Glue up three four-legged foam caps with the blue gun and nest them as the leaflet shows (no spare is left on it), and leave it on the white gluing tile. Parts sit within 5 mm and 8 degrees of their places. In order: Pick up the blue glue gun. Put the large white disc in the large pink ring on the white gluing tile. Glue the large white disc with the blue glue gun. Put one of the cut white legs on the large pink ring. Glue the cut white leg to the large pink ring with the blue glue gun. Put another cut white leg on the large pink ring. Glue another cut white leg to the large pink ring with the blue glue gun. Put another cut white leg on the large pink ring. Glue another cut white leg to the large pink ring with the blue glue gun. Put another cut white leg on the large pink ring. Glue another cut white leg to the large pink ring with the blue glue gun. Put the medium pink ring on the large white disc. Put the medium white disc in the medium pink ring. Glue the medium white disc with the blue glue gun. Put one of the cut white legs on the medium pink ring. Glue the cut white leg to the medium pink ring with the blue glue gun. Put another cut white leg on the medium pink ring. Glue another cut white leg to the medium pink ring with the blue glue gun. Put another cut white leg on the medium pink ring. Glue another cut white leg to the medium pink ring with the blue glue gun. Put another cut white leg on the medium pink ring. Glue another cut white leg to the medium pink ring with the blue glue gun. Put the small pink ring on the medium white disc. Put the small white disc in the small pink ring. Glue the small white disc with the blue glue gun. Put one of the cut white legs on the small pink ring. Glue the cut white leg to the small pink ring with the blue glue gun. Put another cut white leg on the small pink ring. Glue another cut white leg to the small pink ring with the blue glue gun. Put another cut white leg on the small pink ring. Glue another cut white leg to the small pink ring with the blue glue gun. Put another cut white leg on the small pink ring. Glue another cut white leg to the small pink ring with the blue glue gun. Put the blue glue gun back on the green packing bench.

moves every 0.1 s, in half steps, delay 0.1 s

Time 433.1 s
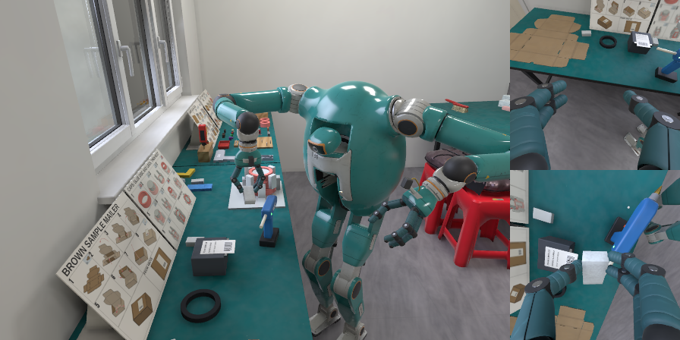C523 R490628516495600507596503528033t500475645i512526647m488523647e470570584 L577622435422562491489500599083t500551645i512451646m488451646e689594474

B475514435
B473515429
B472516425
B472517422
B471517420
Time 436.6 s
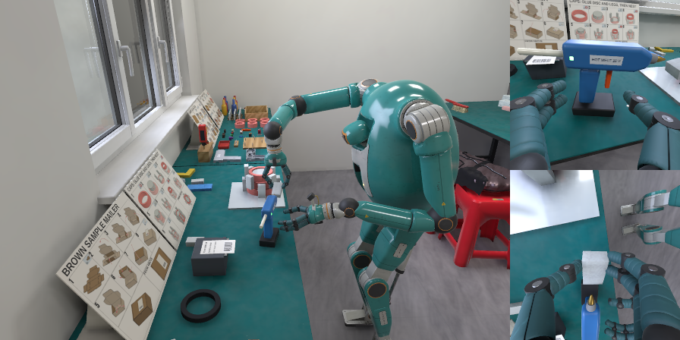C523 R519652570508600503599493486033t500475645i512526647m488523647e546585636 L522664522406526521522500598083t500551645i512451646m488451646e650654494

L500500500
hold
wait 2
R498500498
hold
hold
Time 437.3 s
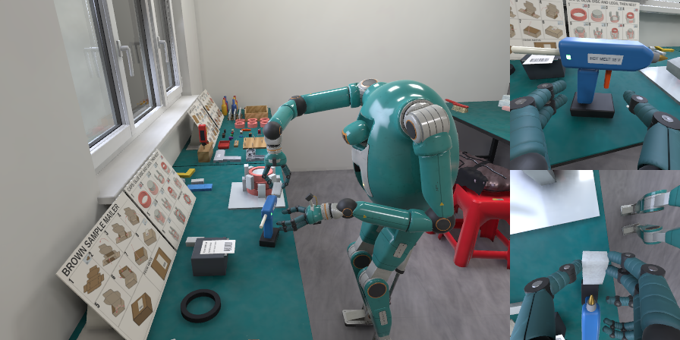C523 R519652570508600503599493486033t500475645i512526647m488523647e546585636 L520665522406526521522500598083t500551645i512451646m488451646e649654494

hold
R495500488502500500500 L482506502t500498500i500501500m500501500
R490498475 L464510503
R489498473502498500500 L458512504502500500500
R494500478 L462510506
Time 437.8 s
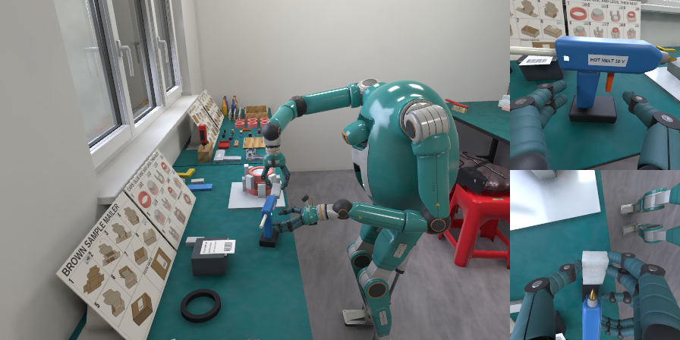C523 R518652567508600504599493486033t500475645i512526647m488523647e545585632 L517666523406526521522500598081t500550645i512451646m488451646e645655494

R497500488 L468508505
L474506502
L480506498
L485504493
hold
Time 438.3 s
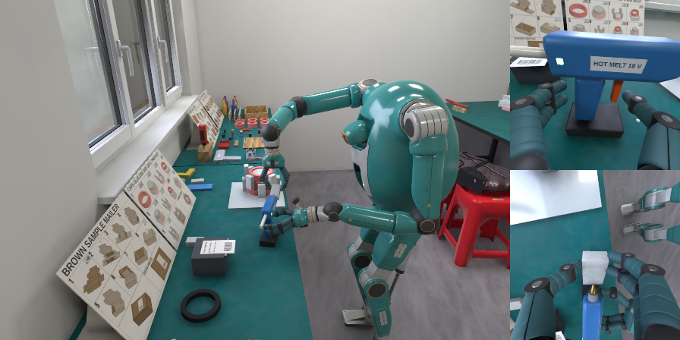C523 R517652564508600504599493487033t500475645i512526647m488523647e545585629 L509668524406526521522499598080t500549645i512452646m488451646e637656495

hold
hold
Lt500496500i500506500m500506500
hold
Li500506500m500506500
Lt500498500i500505500m500506500
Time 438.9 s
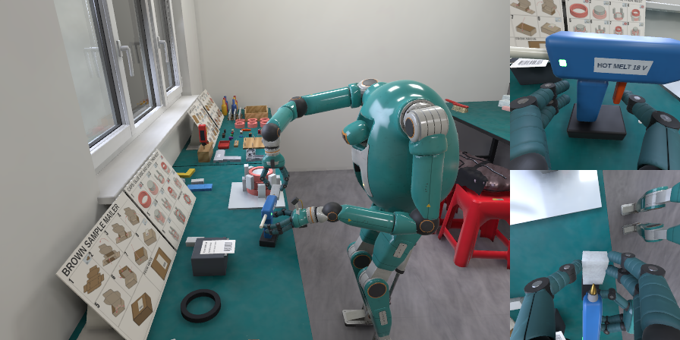C523 R517652564508600504599493487033t500475645i512526647m488523647e545585629 L508668523406526521522500598073t500546645i512456646m488456646e636656495

Lt500503500i500505500m500505500
Li500505500m500505500
Li500505500m500505500
Li500505500m500505500
Li500505500m500505500
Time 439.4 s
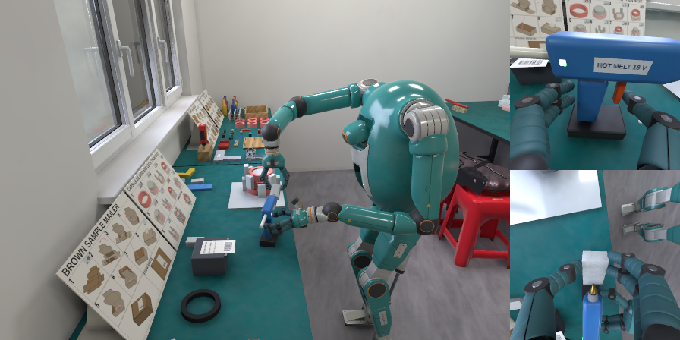C523 R517652564508600504599493487033t500475645i512526647m488523647e545585629 L508668523406526521522499598069t500549645i512463646m488463646e637656495

Li500505500m500505500
Li500505500m500504500
Li500505500m500505500
Li500505500m500499500
Li500501500
Lt500491500i500504499m500504499
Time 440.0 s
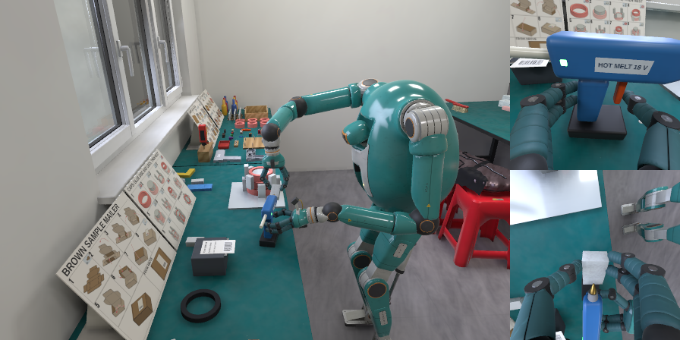C523 R517652564508600504599493487033t500475645i512526647m488523647e545585629 L508668523406526521522500598063t500549645i512470647m488467646e637656495

Lt500481499i500511498m500513498
Lt500472496i500519495m500520496
Lt500474495i500521494m500521495
L500500502t500475493i500526492m500526493
Lt500476493m500526492
Lm500525493
hold
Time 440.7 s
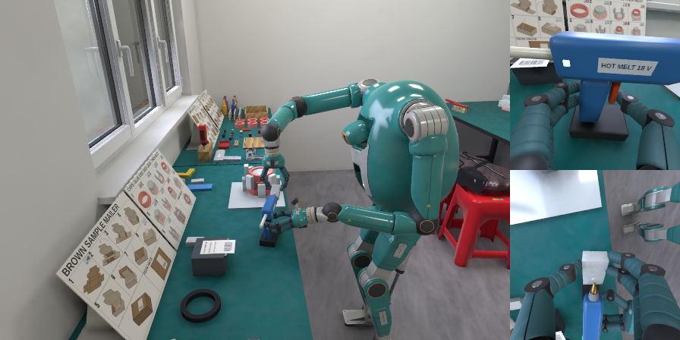C523 R517652564508600504599493487033t500475645i512526647m488523647e545585629 L507668523406526521521500598046t500537645i512475646m488473646e636656495

Lt500474493
Lt500487498i500512497m500512497
Lt500499500i500501500m500500499
Lt500502500i500499500m500499500
Lt500503500i500498500m500498500
Lt500501500i500498500m500498500
Lt500504500i500489500m500490500
Lt500510500i500479499m500482500
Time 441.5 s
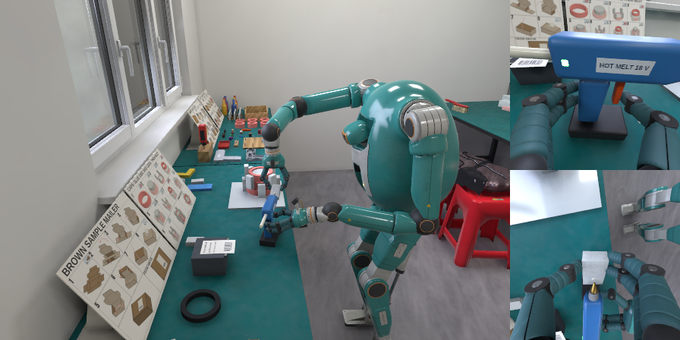C523 R517652564508600504599493487033t500475645i512526647m488523647e545585629 L508668523406526521522500598057t500544645i512471647m488469646e637656495

Lt500510500
Lt500509500i500490500m500491500
Lt500500501i500498500m500498500
Lt500495500m500501500
Lt500493500
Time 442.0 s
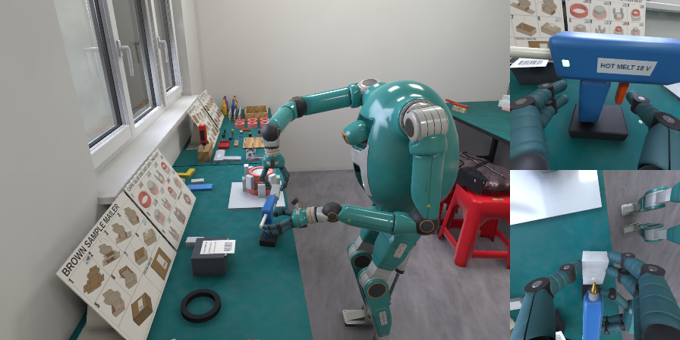C523 R517652564508600504599493487033t500475645i512526647m488523647e545585629 L508668523406526521522500598086t500555645i512452646m488452647e636656495

R503500512 Lt500495500
R509500535
R511500555496508498500 Lt500498500
R506498562492520499500
R499494554490534499500e513498573 Lt500498500
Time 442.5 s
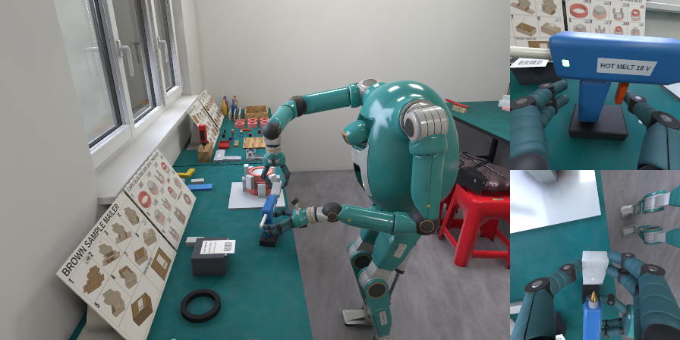C523 R518652571508600503599492485033t500475645i512526647m488523647e546585636 L508668523406526521522499598079t500549646i512453646m488453647e636656495

R496494543486544499500e517498567
R491494535482556498500 Lt500498500
R491496535477566494500
R490494537475572488500
R488494539472574485500
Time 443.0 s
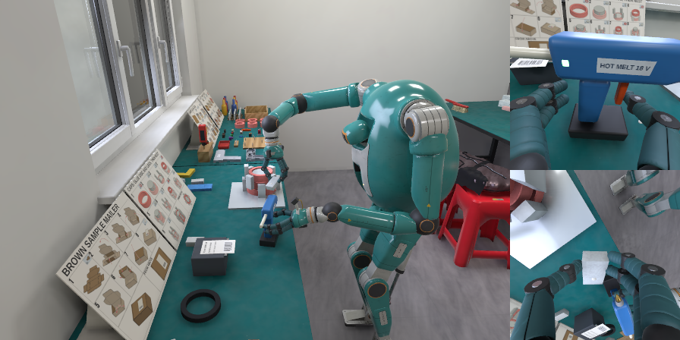C523 R517651582507599485582486445033t500475645i512526647m488523647e551587655 L508668523406526521522499598078t500548646i512453646m488453647e636655495

R486494540472576481500 Lt500498500
R486496540472576477500
R486496538469574473500e540514558 Lt500497500
R485496536469572469500
R483496536468570463500
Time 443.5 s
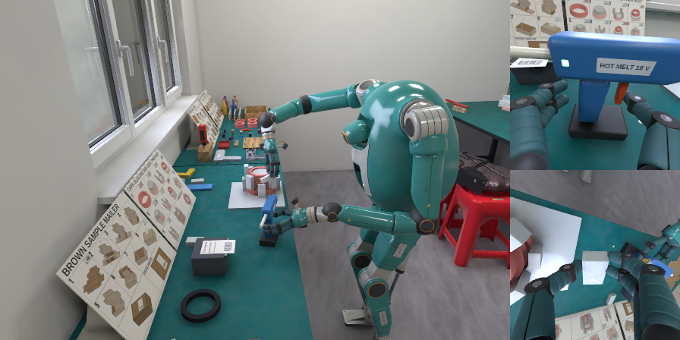C523 R514649591505591459531460414033t500475645i512526647m488523647e561592673 L508668523406526521522499598078t500548645i512453646m488453647e636655495

R483498536468568459500t500507498m500491497
R485500536468566455500m500492497
R485500534467562453500m500491497
R483502534467558449500t500508498i500496499
R485504534467554447500t500509497m500490497
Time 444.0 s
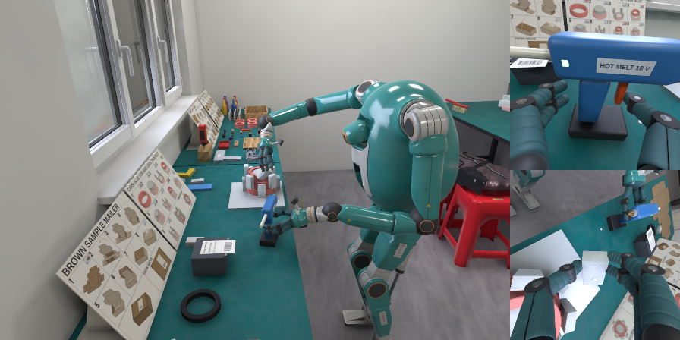C523 R509648600500572431452439437032t500475645i512526647m488523647e571598682 L508668523406526521522499598078t500548645i512453646m488453647e636656495

R485506532467548447500t500508498i500497499m500491497
R487506529469542449500i500497499m500490497e515520505
R488508525471536451500t500509497i500496499
R488508523476528456500t500508498i500497500m500491498
R490510519480522464500t500507498i500498500m500492498
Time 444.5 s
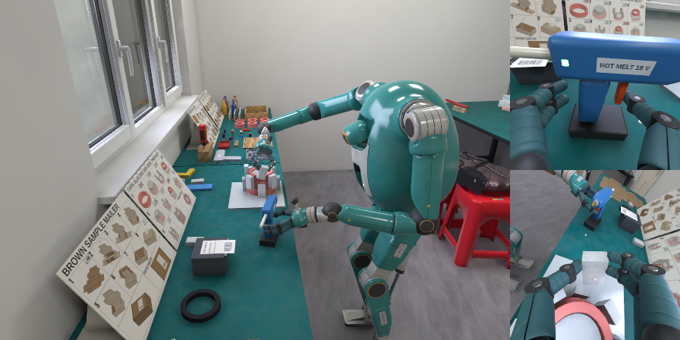C523 R505649608496550414408464483032t500475645i512525646m488522646e576604684 L508668523406526521522500598078t500548645i512453646m488453647e636656495

R492512517483518471500t500506499
R494518517486512477500
R494526519493508487500
R493522515497504494500
R497512506
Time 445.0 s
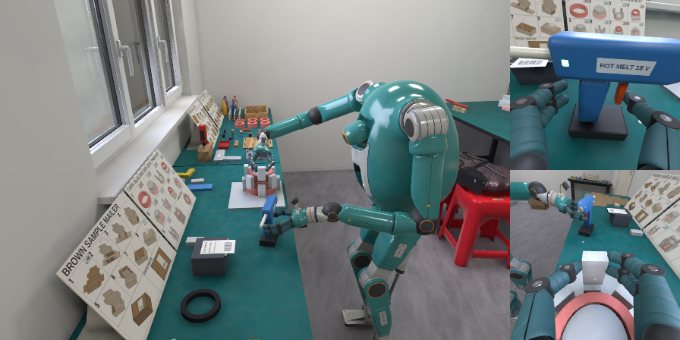C523 R503653613494539408401487501033t500475645i512526647m488523647e577609682 L508668523406526521522500598078t500548645i512453646m488453647e636656495

hold
R500500500500500500500
hold
R500506504
R501518510498502498500
R501522514 Lt500497500
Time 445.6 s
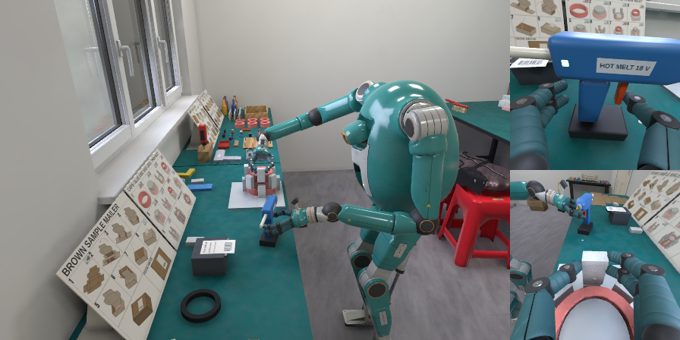C523 R503655614494538408401488501033t500475645i512526647m488523647e576610681 L508668523406526521522500598078t500548645i512453646m488453647e636656495

R501514514
R499504510
hold
hold
R500500500
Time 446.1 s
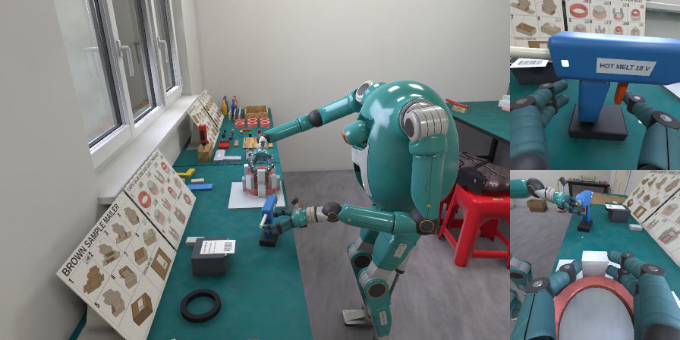C523 R503658617493538408401488502033t500475645i512526647m488522647e577612680 L508668523406526521522500598077t500547645i512453646m488453647e636656495

hold
hold
hold
hold
R500500502
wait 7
Lt500498500
hold
hold
hold
hold
R500500502
hold
hold
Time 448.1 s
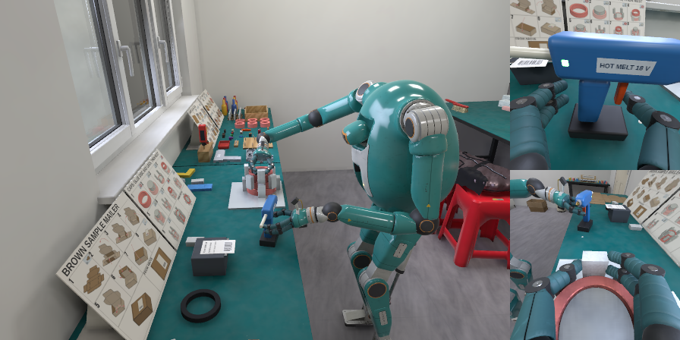C523 R503657617493538408401488502033t500475645i512526647m488523647e577612680 L508668523406526521522500598077t500548645i512453646m488453647e636656495

hold
R500500496
R501500492
hold
hold
hold
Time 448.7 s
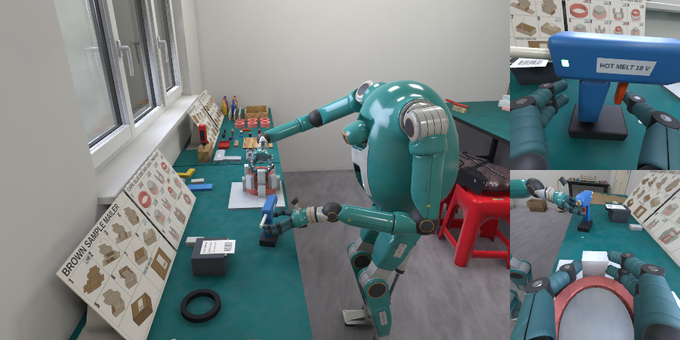C523 R503657617493538408401488502033t500475645i512526647m488523647e577612680 L508668523406526521522500598077t500548645i512453646m488453647e636656495

R500498500500502500500
hold
R498498500500504500500
R498500500t500505499i500499500m500494499
Rt500502500m500498500
Rt500499500i500501500m500501500
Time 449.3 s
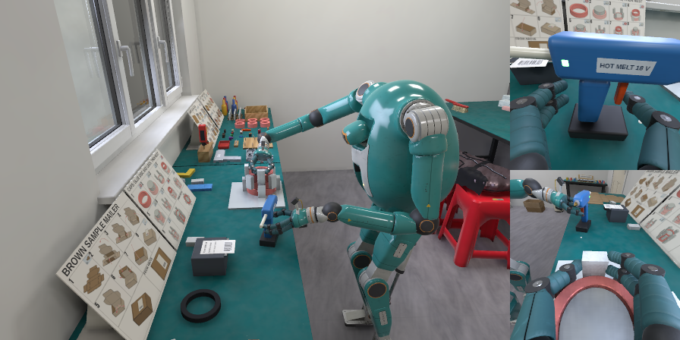C523 R503657617491538408401488505033t500475645i512526647m488523647e578612681 L508668523406526521522500598077t500548645i512453646m488453647e636656495

Rt500498500i500502500m500502500
Rt500497500i500504500m500503500
Rt500496500i500504500m500504500
Rt500497500i500502500m500505500
hold
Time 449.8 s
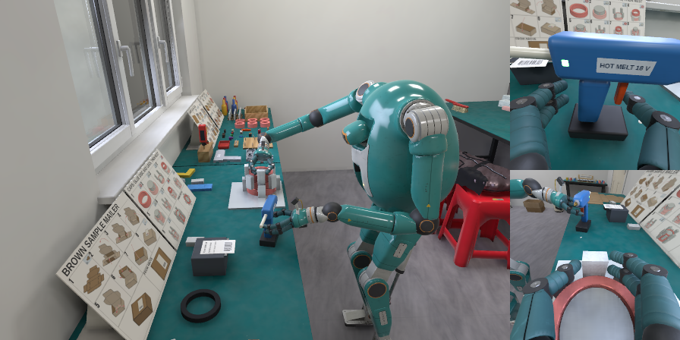C523 R503657617491538408401488505041t500471646i512530647m488527647e578612681 L508668523406526521522500598077t500548645i512453646m488453647e636656495

R500498500 L502500500t500501500i500498500m500497500
R501484508 L514498501t500502500
R502466518t500496500i500503500m500504500e506476520 L528492503t500502500
R502448526e509466527 L546486500t500502500m500499500
R505440528t500497500e511464529 L559480488498500500500
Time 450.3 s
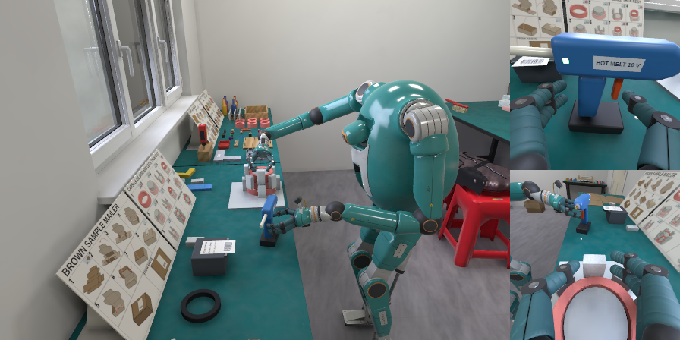C523 R503652619491538408401488505046t500468646i512531647m488531647e579610683 L512667523406526521522499598081t500549645i512451646m488451647e639655495

R509442533502500500500 L563464464495504494500e551480443
R514446537506500501500 L557444440495508488500e534466394
R513464535506500501500 L545428421494516482500e510446352
R511482529504500500500 L534422412492520479500e485418329
R506496518502500500500 L526420411490522479500e473388322
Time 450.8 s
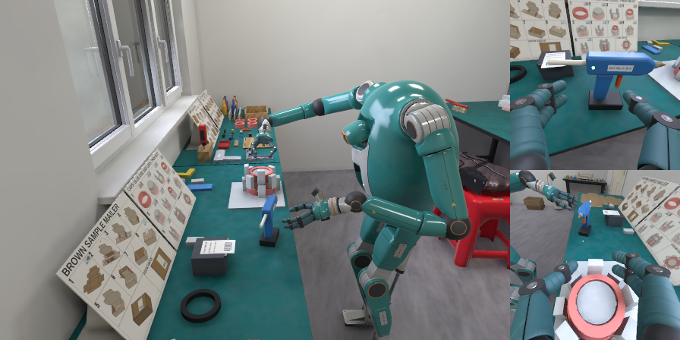C523 R505640628490541409401487505050t500466646i512533647m488533647e583600692 L527653509410536527529502596082t500550645i512451646m488451647e650648476

L519420410490522479500
L518422412492522477500
R500496500 L518420414492522479500
L516428418492522481500e494328422
L511432427494520482500e500370456
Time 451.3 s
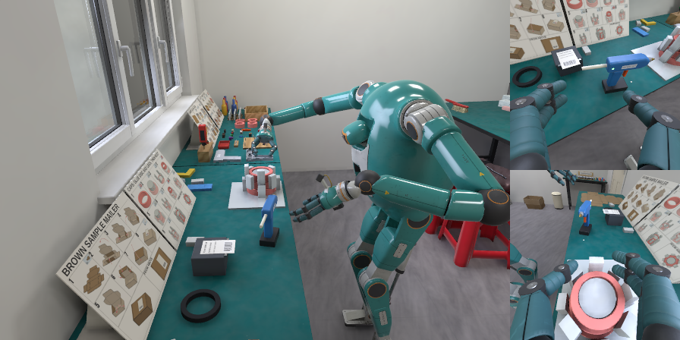C523 R506639630490542410401487505050t500466646i512533647m488533647e584599693 L532635488424553538546502589082t500550645i512451646m488451647e645609435

L506442441497514486500
L506460459499508492500
L504478478500504498500
L503492492
R500500500
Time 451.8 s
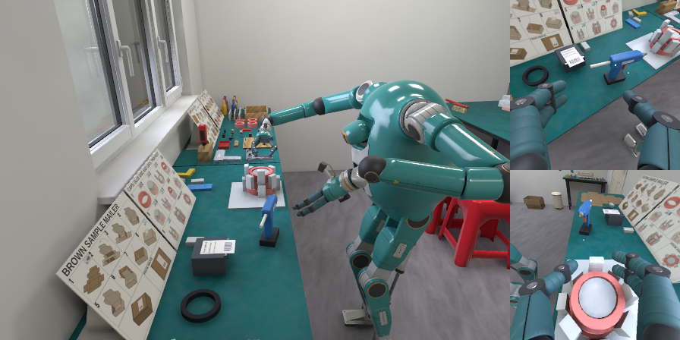C523 R506639630490542410401487505050t500466646i512533647m488533647e584599693 L535622474435562544556500583082t500550645i512451646m488451647e645590429

L500500500
hold
B502499504
B505497513
B509493525
B513490536
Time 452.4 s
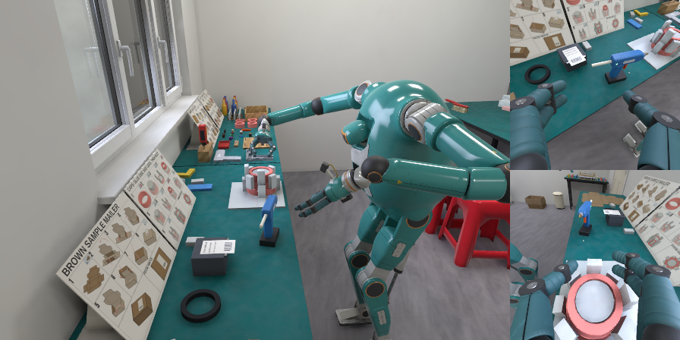C523 R504639628492542409401487503050t500466646i512533647m488533647e581599692 L536622473434561543555500584082t500550645i512451646m488451647e647591430

B517488547
B520486556
B523484564
B526483570
B528482575
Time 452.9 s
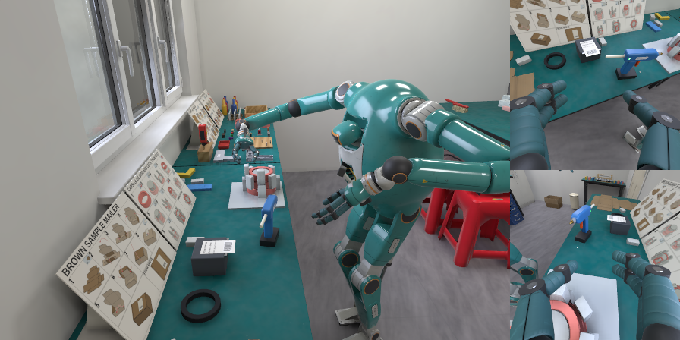C523 R483639607511542410402487482050t500466646i512533647m488533647e550599687 L546622462426561528536500593082t500550645i512451646m488451647e662591441

B529481578
B529480579
B529481578
B527482575
B526483571
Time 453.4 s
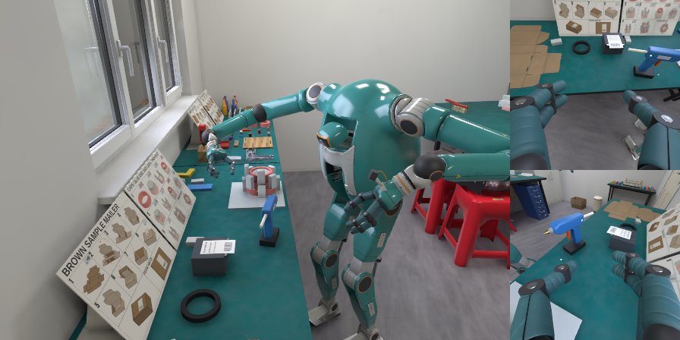C523 R464639575534541416410487458050t500466646i512533647m488533647e503599667 L562622451422561508511500599082t500550645i512451646m488451647e681591463

B523484564
B520486557
B517488548
B514490538
B510493527
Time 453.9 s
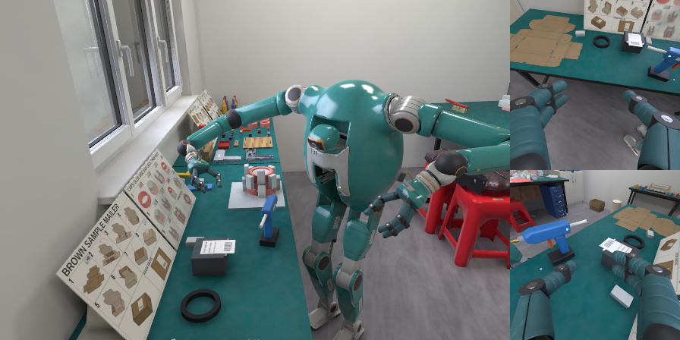C523 R454639542553542426423487437050t500466646i512533647m488533647e472599642 L579622445422561489486500599082t500550645i512451646m488451647e691591484

B505496515
hold
hold
hold
hold
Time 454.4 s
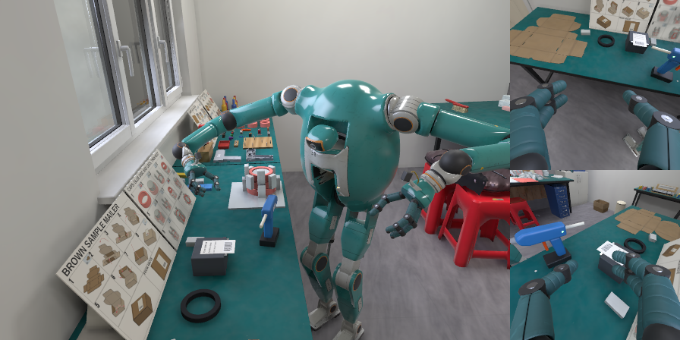C523 R453639536556542428426487434050t500466646i512533647m488533647e465599635 L582622445422561486483500598082t500550645i512451646m488451647e693591489

hold
R513504518503500502500
R526508541505500507500
R518512571513500516500
R502514594521500525500
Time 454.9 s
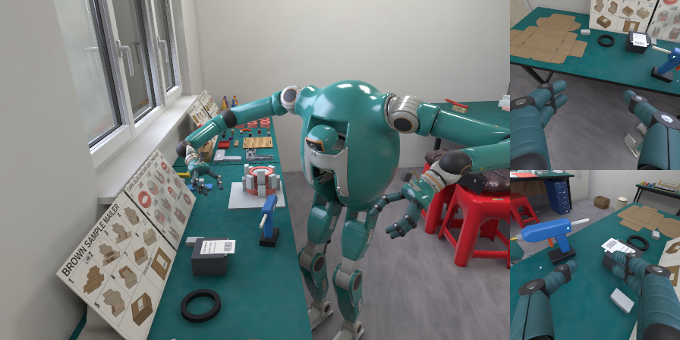C523 R456641542554546430426487434050t500466646i512533647m488533647e466598641 L582622444422561486483500598082t500550645i512451646m488451647e693591489

R485516608526500531500
R475520615528500532500e517420565
R467520615529498531500
R465520615529498531500
R461522613530498529500
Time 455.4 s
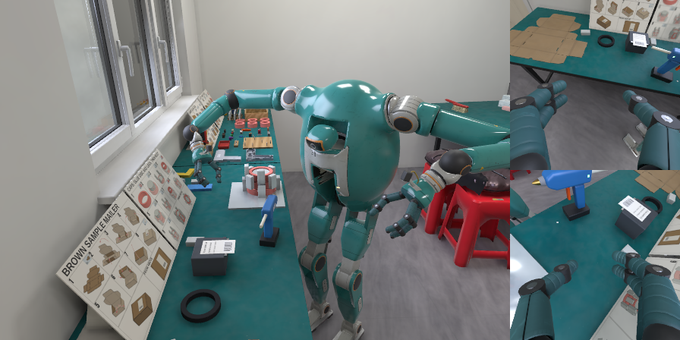C523 R450646572537575445431483430050t500466646i512533647m488533647e471579659 L582622445422561486483500598082t500550645i512451646m488451647e693591489

R460520611529498528500
R457522612529496528500
R454522609529496528500
R452522608529498528500
R452522608529498528500
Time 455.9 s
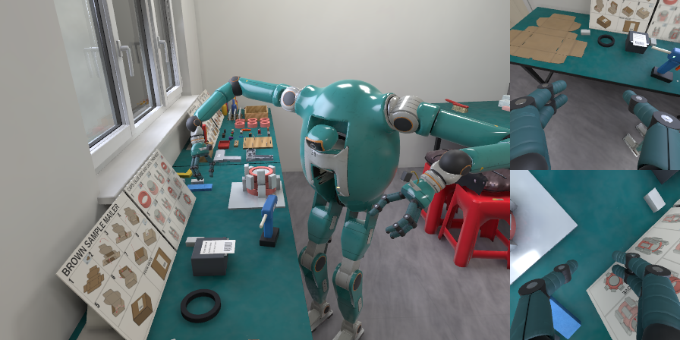C523 R438652602515593468437484424050t500466646i512533647m488533647e476565667 L582622444422561486483500598082t500550645i512451646m488451647e693591489

R452524605527496527500
R448524607528496525500
R446524606528498525500
R443526603528498525500
R442528602530498524500
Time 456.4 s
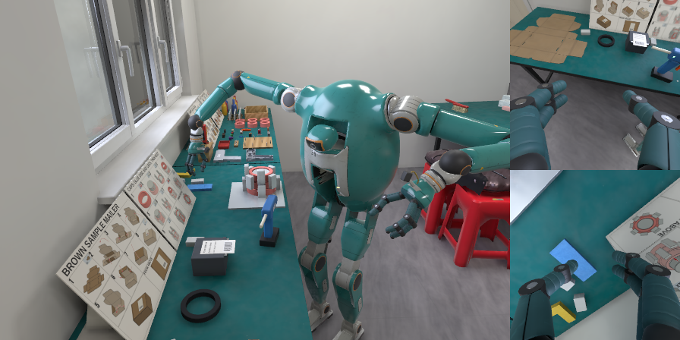C523 R424659632493599493443490419050t500466646i512533647m488533647e480559670 L582622444422561486483500598082t500550645i512451646m488451647e693590489

R440530601528498522500
R435530597527498521500
R434532593523498519500
R434532580516498515500e485550490
R436532564511500509500e484554485
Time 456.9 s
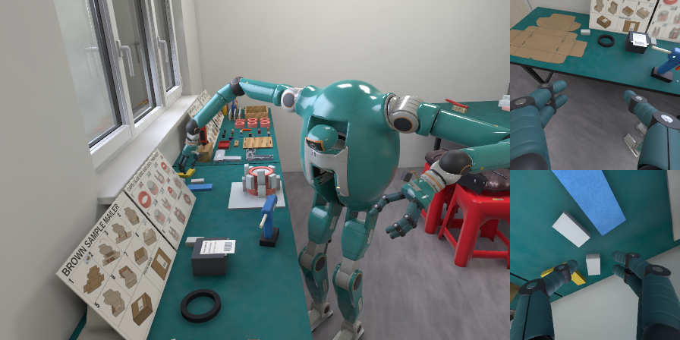C523 R406667659475596515445499416050t500466646i512533647m488533647e478566670 L582622444422561486483500598082t500550645i512451646m488451647e693590489

R446524542506500505500
R460518524
R478510511
R493506502
hold
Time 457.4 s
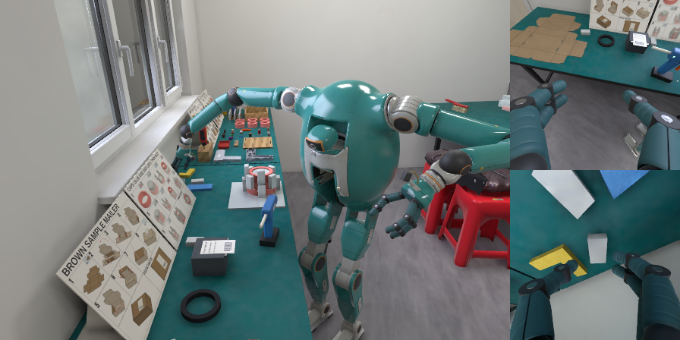C523 R396672667472594519446500416050t500466646i512533647m488533647e475577667 L582622445422561486483500598082t500550645i512451646m488451647e693591489

hold
hold
hold
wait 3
R498520499
R497540498
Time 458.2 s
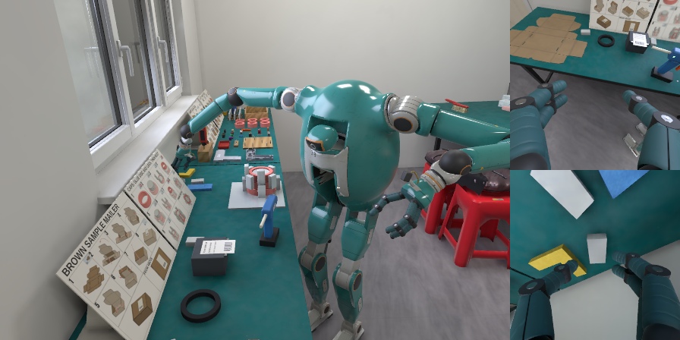C523 R396672667472594519446500416050t500466646i512533647m488533647e475578667 L582622444422561486483500598082t500550645i512451646m488451647e693591489

R496550499499502502500
R493546502
R493542502502500501500
R494536501
R499522502
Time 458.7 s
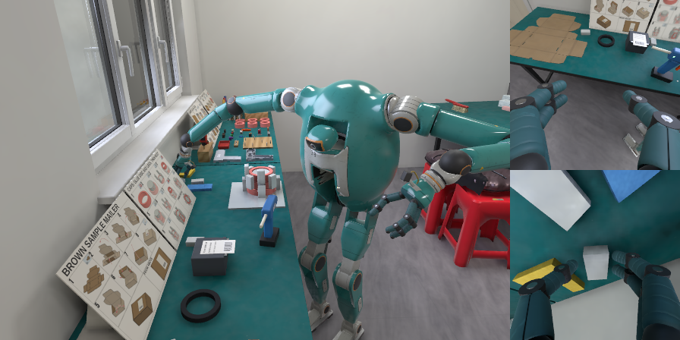C523 R394683667471594519445500416050t500466646i512533647m488533647e474588663 L582622445422561486483500598082t500550645i512451646m488451647e693591489

hold
Ri500501500
Rt500504500i500496500m500495500
Rt500505500i500495500m500494500
Rt500505500
Rt500505500i500495500m500494499
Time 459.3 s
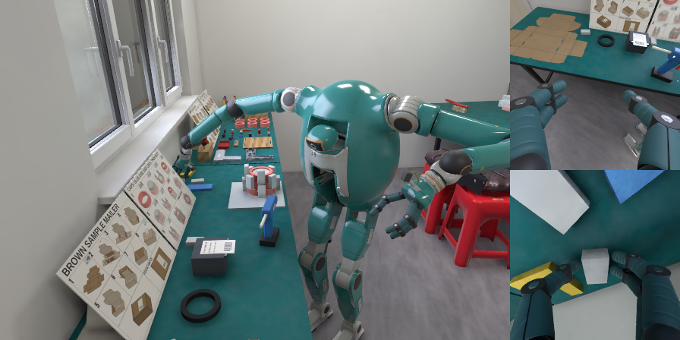C523 R394686667471594519445499416044t500470646i512532647m488529647e474590662 L582622444422561486483500598082t500550645i512451646m488451647e693591489

Rt500505500i500495500m500494500
Rt500505500m500494500
Rt500505500i500495500m500495500
Rt500500499m500500499
Rm500500499
